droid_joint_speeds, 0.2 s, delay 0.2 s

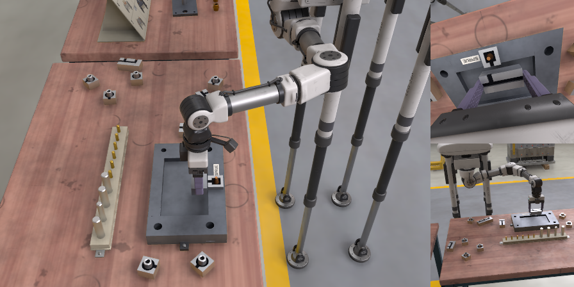R joints -100 99 92 86 -100 -88 17, 552 479 941, 0 -1 -100, 4 100 -1, 82. Torso joints 633. Base. Camera 562 1334 1895, -4 -71 -70, -100 7 -1

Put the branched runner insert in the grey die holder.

[0.00, 0.00, -0.01, 0.01, 0.00, 0.00, -0.01, 0.35, 0.000, 0.000, 0.000, 0.00]
